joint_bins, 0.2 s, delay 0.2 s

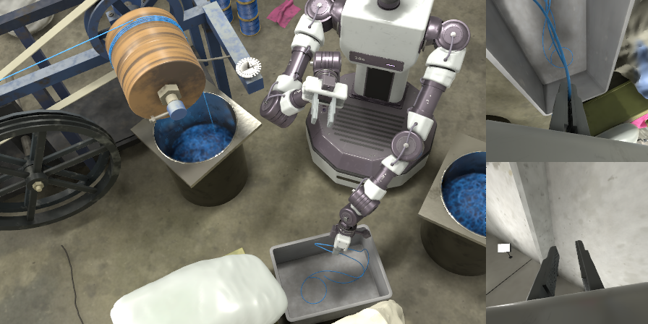R joints 71 9 -42 123 43 -85 -15, 608 -46 1030, 96 22 18, -18 95 -25, 30. L joints 59 -1 -96 29 -36 -13 29, 654 29 262, 38 -14 -92, 92 12 36, 2. Torso joints 342. Camera 1319 151 2149, -42 -27 -87, -36 93 -11

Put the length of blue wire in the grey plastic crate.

128 128 128 128 128 128 127 74 128 128 130 128 128 127 127 1 113
